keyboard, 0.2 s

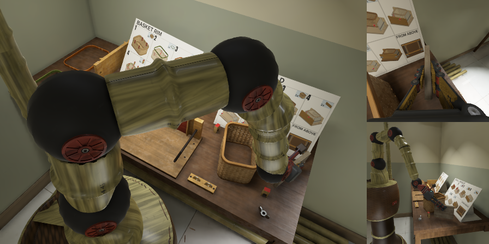R 454 770 498, 62 64 46, 59 0 -80, 15. Base. Camera 869, 5 75 66, 100 -6 0

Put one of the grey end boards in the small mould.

> a1 r43 x15
